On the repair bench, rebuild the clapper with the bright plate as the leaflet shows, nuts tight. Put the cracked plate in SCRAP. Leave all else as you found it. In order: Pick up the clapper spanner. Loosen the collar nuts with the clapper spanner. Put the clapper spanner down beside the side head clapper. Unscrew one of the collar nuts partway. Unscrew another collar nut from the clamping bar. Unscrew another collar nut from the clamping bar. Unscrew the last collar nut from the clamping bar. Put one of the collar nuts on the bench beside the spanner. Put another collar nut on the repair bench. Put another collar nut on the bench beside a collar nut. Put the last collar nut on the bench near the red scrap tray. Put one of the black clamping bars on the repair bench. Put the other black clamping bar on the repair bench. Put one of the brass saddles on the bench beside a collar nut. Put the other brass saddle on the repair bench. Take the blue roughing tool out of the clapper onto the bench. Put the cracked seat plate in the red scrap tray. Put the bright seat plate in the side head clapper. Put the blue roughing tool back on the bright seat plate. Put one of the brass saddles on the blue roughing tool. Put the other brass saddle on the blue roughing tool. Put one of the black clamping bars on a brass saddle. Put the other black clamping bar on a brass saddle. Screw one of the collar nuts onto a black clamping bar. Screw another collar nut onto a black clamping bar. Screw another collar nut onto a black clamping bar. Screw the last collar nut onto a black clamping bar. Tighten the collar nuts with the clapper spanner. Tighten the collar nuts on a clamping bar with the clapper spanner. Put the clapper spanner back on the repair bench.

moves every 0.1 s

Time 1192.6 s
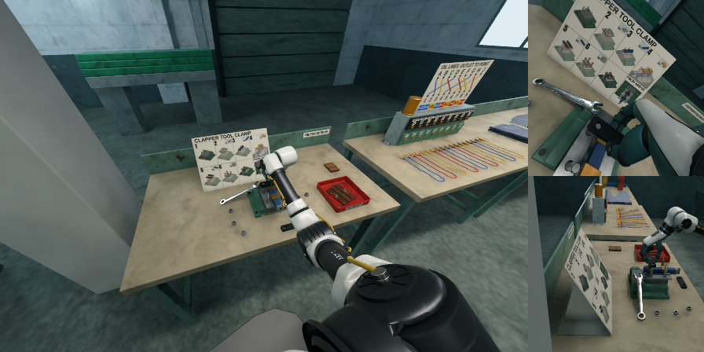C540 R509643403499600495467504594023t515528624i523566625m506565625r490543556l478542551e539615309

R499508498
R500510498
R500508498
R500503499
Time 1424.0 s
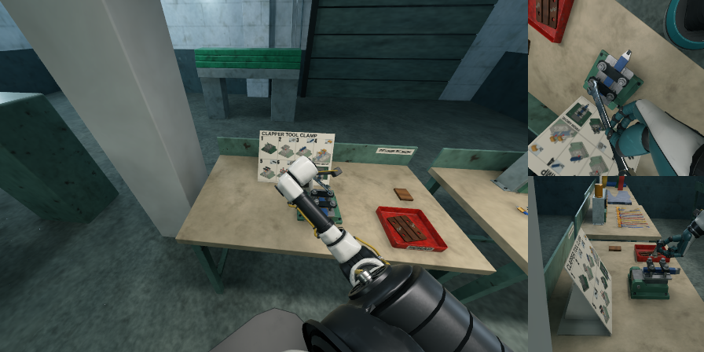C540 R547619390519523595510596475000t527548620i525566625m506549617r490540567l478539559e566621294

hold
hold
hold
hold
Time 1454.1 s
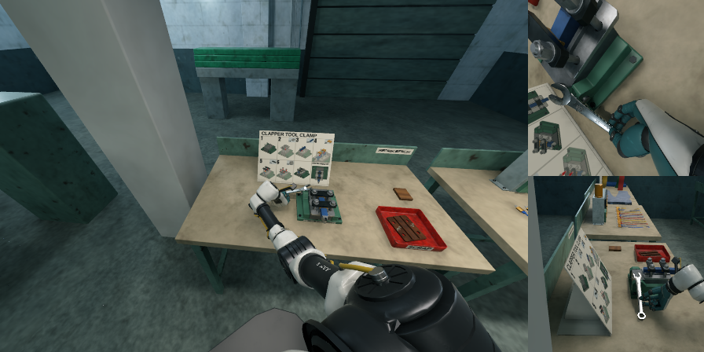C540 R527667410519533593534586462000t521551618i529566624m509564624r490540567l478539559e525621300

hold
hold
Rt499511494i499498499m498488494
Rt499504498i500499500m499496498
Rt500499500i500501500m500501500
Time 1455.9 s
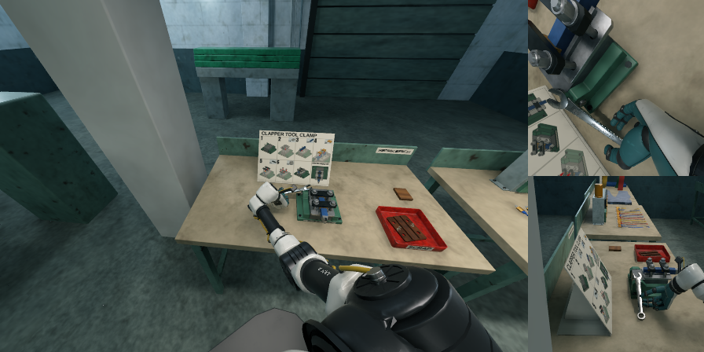C540 R526666405519533592533587462034t515522624i524572626m506572625r490540567l478539559e527624296

R496490480
R497490486
R498491492
hold
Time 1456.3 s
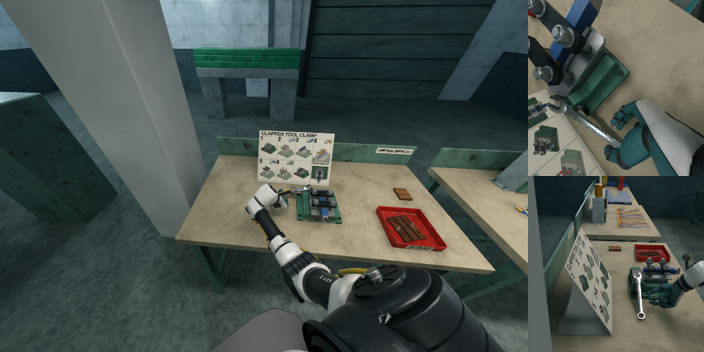C540 R525663400519533592533587462034t515522624i524572626m506572625r490540567l478539559e528627292

R500497498
hold
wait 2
Rt500499500i500502500m500499500
Rt500492502i499510502m499491494
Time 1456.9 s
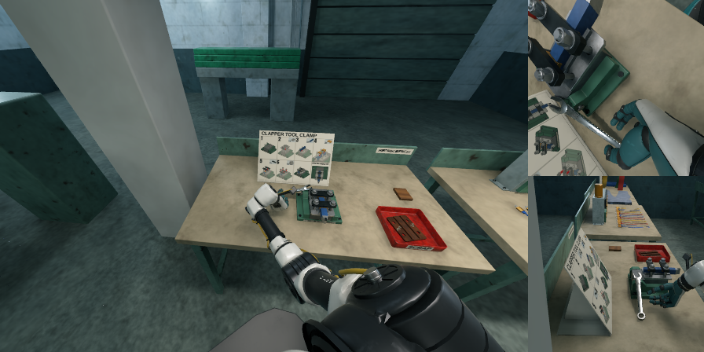C540 R525662400519533592533587462035t515522624i524573626m506571625r490540567l478539559e528627291

Rt500480502i496522501m499476477
Rt500471500i494527499m500476462
Rt500475497i494523496m500485463
Ri497512497m501496474
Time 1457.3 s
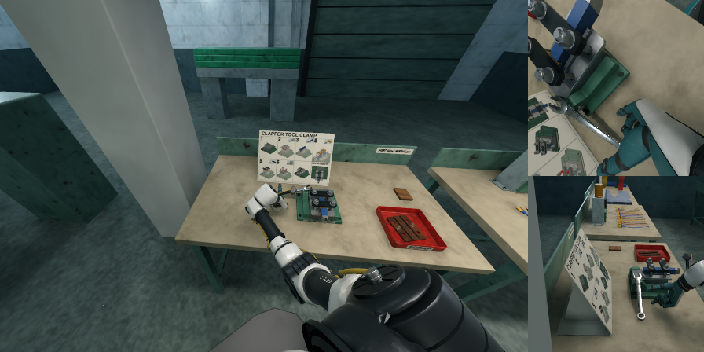C540 R525662400519533592533586462067t515492624i517603625m506545583r490540567l478539559e528627291

Rt500493498i497504498m501499489
Rm500499494
hold
Ri500503499
R500497499501501500500t500511502i500494501
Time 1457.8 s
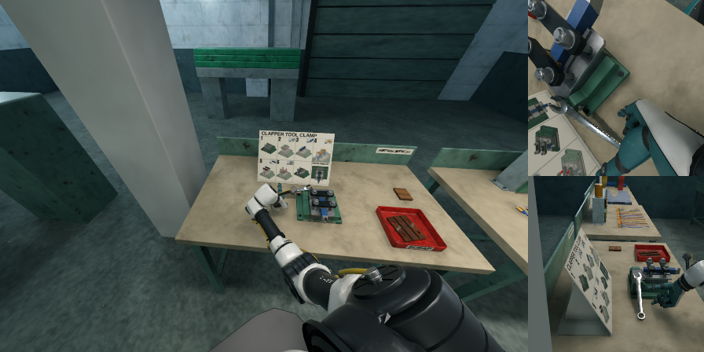C540 R525662400519533592533587462070t515488623i515602625m506544574r490540567l478539559e528627291

R501496499502504502500t501516500i500488500
R502493500504508505500t500515498i500489500
R504490500507514509500t500511493i500494498
R506487501510519513500t500512486i500492487
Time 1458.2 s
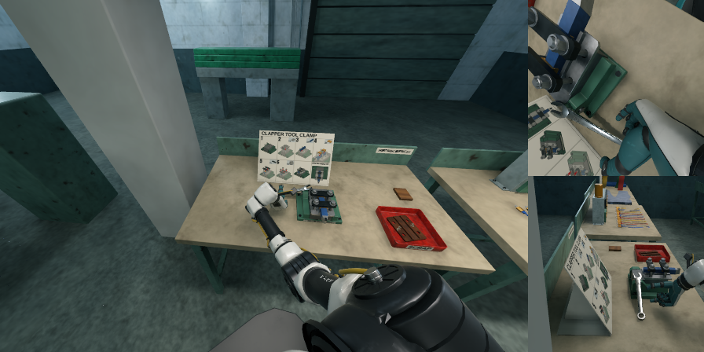C540 R526660400527530592524590464046t515506621i515589625m506544574r490540567l478539559e528627292

R508488501511522515500t501510486i501489482
R508489502511523515500t501511490i501491485
R507491502511523515500t501510495i501491493
R506492501511522514500t500503499i500498499r500500499
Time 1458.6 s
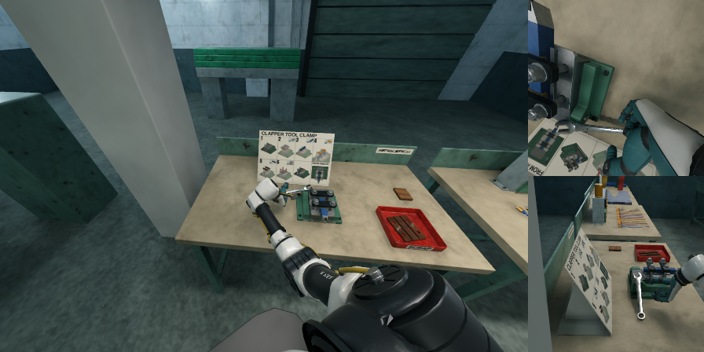C540 R530657401548525584495597475025t516520607i516576608m506544574r490540567l478539559e529625295

R506493501512522515500t501509497i502490497m501500498r500500497l501500498
R506493501512522515500t500501500i500496500m501500500r500500499l501500500
R506494501511522515500m500500501r500500501
R505494501511522515500t500499501
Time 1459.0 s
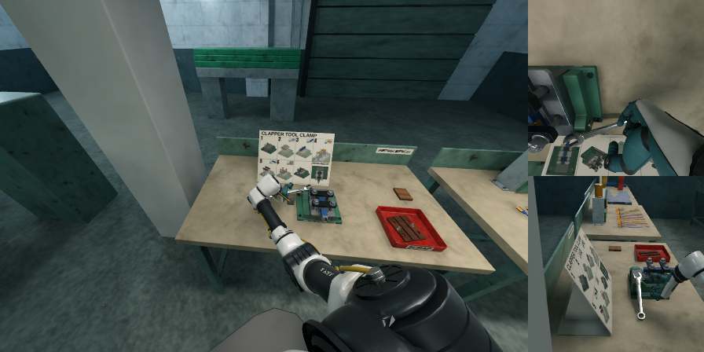C540 R534655401567525570470595495018t517524606i517569607m507543574r490540565l479539559e529624297

R504495501511522515500t500506498i501493498m500500499r500500499l500500499
R503495501512522515500t500500499i500499500m500500499r500501500l500500501
R503496500511522515500t500499500i500501500m500500501r500500501l500500501
R503496500511522515500m500500501r500500501
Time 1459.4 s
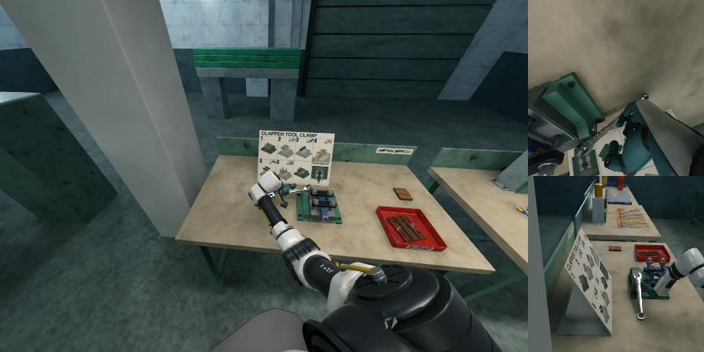C540 R536654401580531552453586521015t517525606i517568607m506543574r490541566l479539560e529622300

R502496501511522516500
R501496502511522516500
R501496502512522516500
R500497502511521515500
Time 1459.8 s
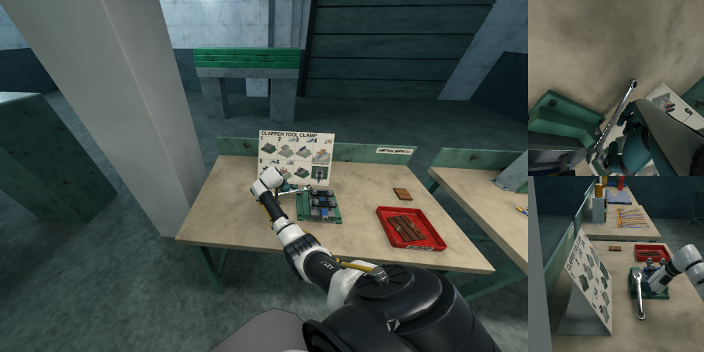C540 R537654402585543532447570548017t517524606i517569607m506543575r490540567l479539560e530620302

R500498502511521515500
R499498503511522516500
R499499504512522516500
R499499504512522515500
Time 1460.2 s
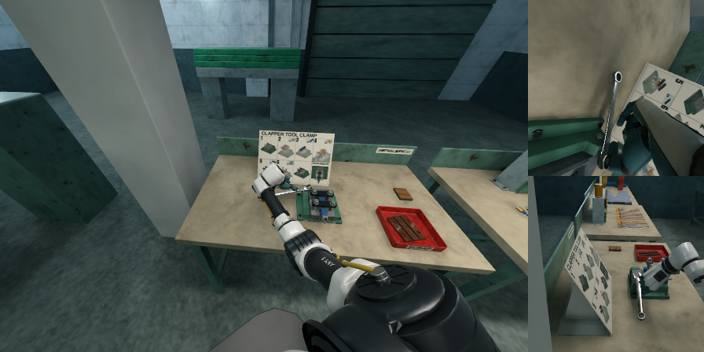C540 R536654403581557515451550572017t517524606i517569607m506543575r490540567l479539560e530618304

R499500505511522515500
R498500505511522516500
R498500506511522516500
R498500506512521516500
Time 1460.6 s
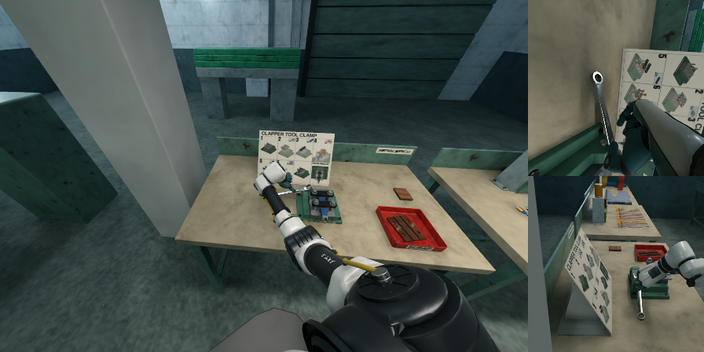C540 R535656405569572501468529590017t517524606i517569607m506543575r490540567l479539560e530617306

R498500506512521516500
R498500506512522516500
R498499508511522516500
R498499508511520516500
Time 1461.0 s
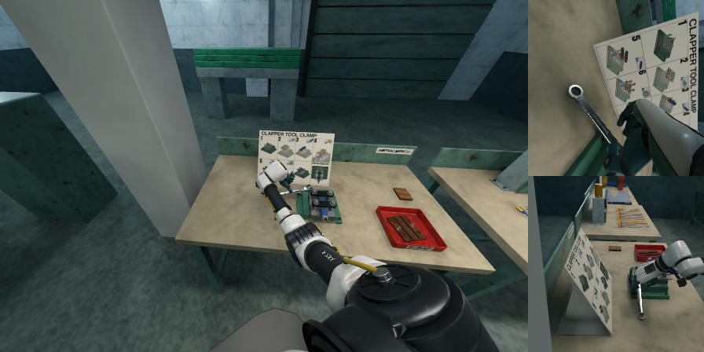C540 R534657408551586496492509599017t517524606i517569607m506543575r490540567l479539560e530615308

R499499506509516513500
R499499503506512509500
R499498501503507505500
hold
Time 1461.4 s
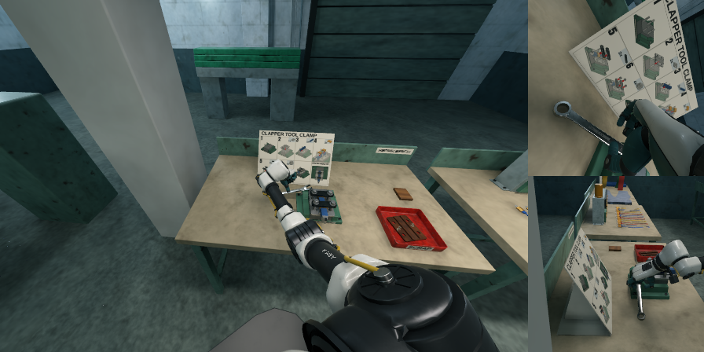C540 R533658410538592496509501600017t517524606i517569607m506543575r490540567l479539560e531614309

hold
hold
R502504498501501500500
R503510497501502500500
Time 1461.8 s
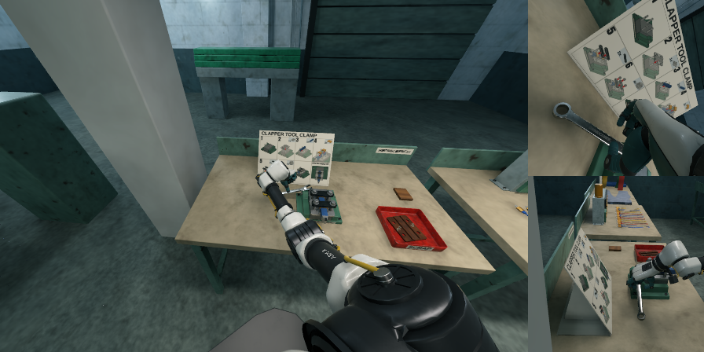C540 R533659410537593496511500599017t517524606i517569607m506543575r490540567l479539560e531614309

R505516497500503500500
R506517497
R506515498501502500500
R505512497
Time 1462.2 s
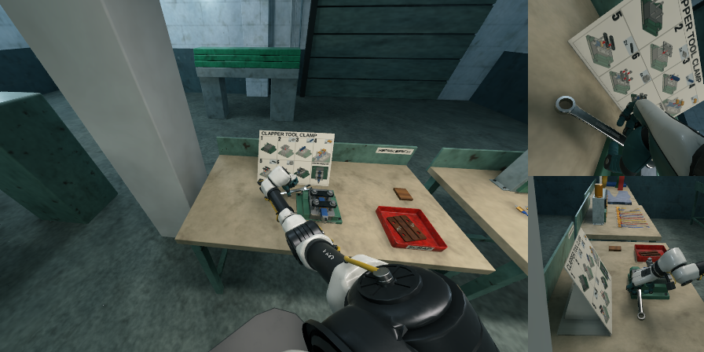C540 R536666409537593495514500599017t517524606i517569607m506543575r490540567l479539560e531614309

R503506498
R502503498
hold
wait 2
Rt501505500i500496500
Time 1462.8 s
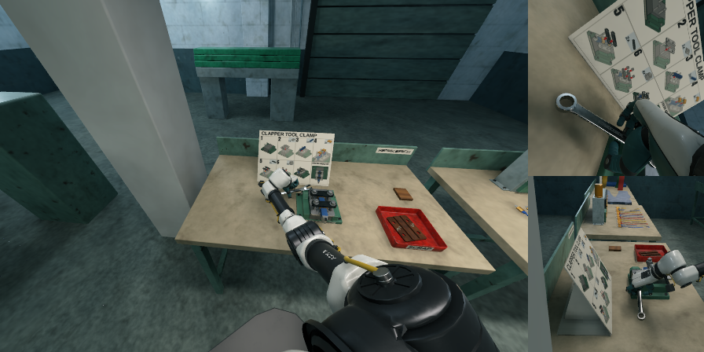C540 R536668409537593495514499599017t517524606i517569607m506543575r490540567l479539560e531615309

hold
Ri501496500
Rt500502500i500495500
hold
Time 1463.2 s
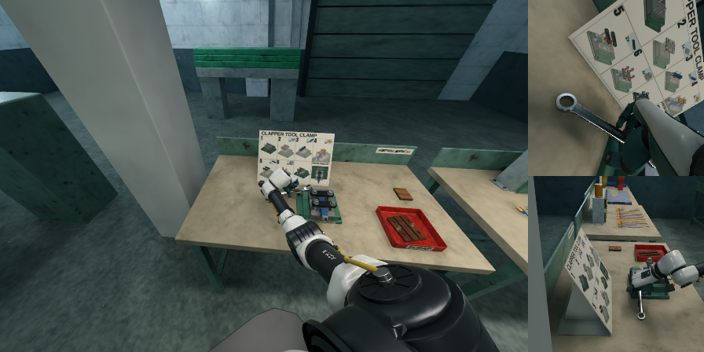C540 R536668409537593495514499599009t517529606i518564607m506543574r490540567l479539560e531615309

Rt500502500i500495500
Rt500503500i500501500
Rt500502500
R500499498t500500499i500498499m500500499r500500499l500500499
Rt501501498i501495498m500500497r500500497l500500497
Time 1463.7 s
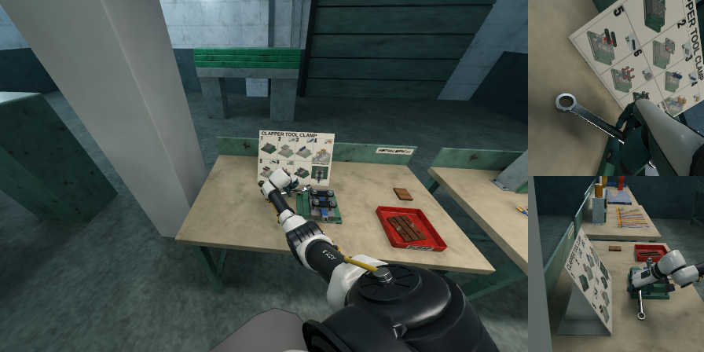C540 R536668409537593495514499599007t517531606i518563608m506543574r490540566l479539560e531615309

hold
Rt501503499i501495499m500500497r500500497l501500497
Rt500503499m500500497r500500497l501501498
Rm500500497r500500497l501501498
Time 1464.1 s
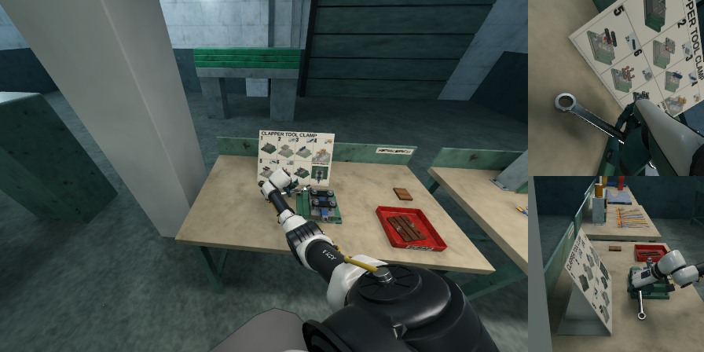C540 R536668409537593495514499599006t518531606i518561608m506543570r490540562l479540556e531615309

Rm500500497r500500497l500500498
Rm500500497r500500497l500500498
R500497499
R500495499t500502499m500500497r500501498l500501498
